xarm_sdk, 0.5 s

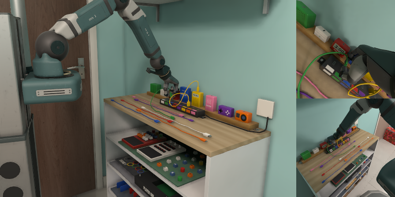R 644 249 50, 1 7 -100, 96 29 3, 5, tips 18 33 107, 18 59 108, 7 45 63. Base. Camera 89 -1000 376, 31 92 -24, 95 -32 1
arm.set_servo_cartesian([644.0, 249.4, 49.6, 178.4, -3.6, 106.9])
arm.set_gripper_position(42)
arm.move_thumb(18.1, 32.5, 106.7)
arm.move_index(18.2, 59.3, 107.8)
arm.move_middle(6.7, 45.3, 62.8)
base.move(0.0, 0.0, 0.0)

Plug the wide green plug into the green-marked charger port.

arm.set_servo_cartesian([642.4, 254.0, 38.0, 178.4, -3.6, 107.4])
arm.set_gripper_position(0)
arm.move_thumb(19.0, 40.6, 102.7)
arm.move_index(19.7, 51.5, 103.7)
arm.move_middle(6.7, 44.9, 63.6)
